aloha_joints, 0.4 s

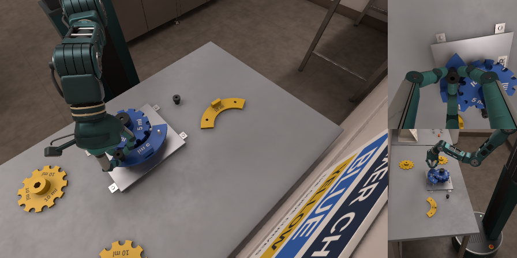R joints 24 19 87 -10 -68 -165, 507 -208 98, 0 0 -100, -78 62 0, 22, tips 0 -19 153, 17 10 153, -17 10 153. Torso joints 825. Base. Camera 811 -195 575, -42 32 -85, 65 76 -3
[0.415, 0.332, 1.526, -0.177, -1.180, -2.874, 0.15, 0.000, -0.019, 0.153, 0.017, 0.010, 0.153, -0.017, 0.010, 0.153, 0.825, 0.000, 0.000, 0.000]

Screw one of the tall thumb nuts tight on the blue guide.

[0.320, 0.434, 1.363, -0.613, -1.463, -2.072, 0.03, 0.000, 0.001, 0.142, -0.006, -0.003, 0.138, 0.008, -0.005, 0.137, 0.825, 0.000, 0.000, 0.000]
